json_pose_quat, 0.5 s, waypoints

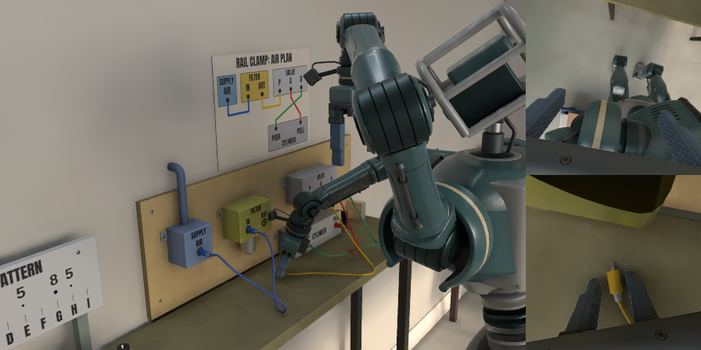R 584 -48 19, 33 15 -93, 42 -91 0, 31. L 200 208 456, 0 0 -100, 0 -100 0, 110. Base. Camera -281 1034 677, 62 -73 -27, -77 -64 -3
{"right": {"position": [0.584, -0.048, 0.019], "rotation": [0.040, -0.960, -0.213, -0.179], "gripper": 0.031}, "left": {"position": [0.200, 0.208, 0.456], "rotation": [0.000, 1.000, 0.000, 0.000], "gripper": 0.110}, "base": [0.000, 0.000, 0.000]}

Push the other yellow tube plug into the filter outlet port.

{"right": {"position": [0.584, -0.047, 0.015], "gripper": 0.000}, "left": {"position": [0.200, 0.208, 0.455]}}
